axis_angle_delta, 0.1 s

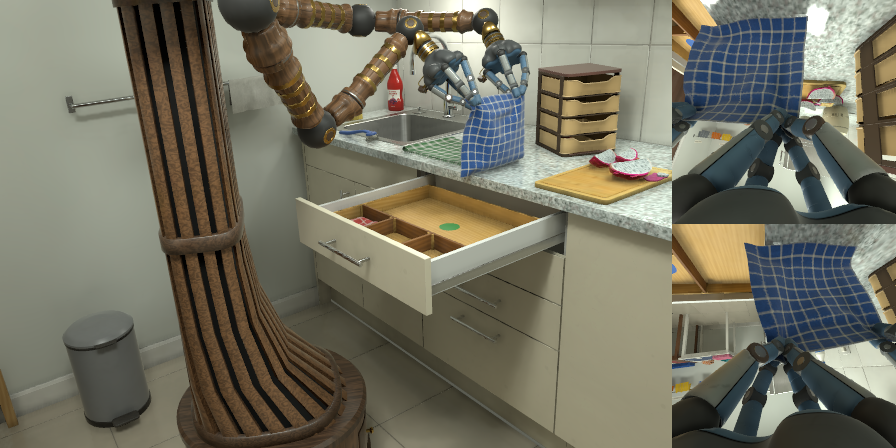R 668 38 1123, 48 -53 -70, 80 -7 60, 0, tips 0 -8 182, 7 2 182, -5 10 184, -15 0 181. L 836 114 1122, 9 -71 -70, 46 65 -60, 0, tips 0 6 179, 12 6 184, 5 -10 183, -8 -8 180. Base. Camera 101 -1552 1413, 9 93 -35, 99 -13 -8

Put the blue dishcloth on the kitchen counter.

right position: 0.5 -1.2 -1.3; rotation: 0.83 0.55 0.00 1.0; thumb: 0.0 3.7 -2.7; index: -5.3 -0.3 -4.2; middle: 0.5 -5.3 -4.2; ring: 4.8 0.0 -3.9
left position: 0.6 -1.2 -1.2; rotation: 0.90 0.10 0.42 1.2; thumb: 0.0 -3.2 -2.4; index: -5.5 -0.6 -4.4; middle: -0.6 5.5 -4.3; ring: 4.5 0.8 -3.9
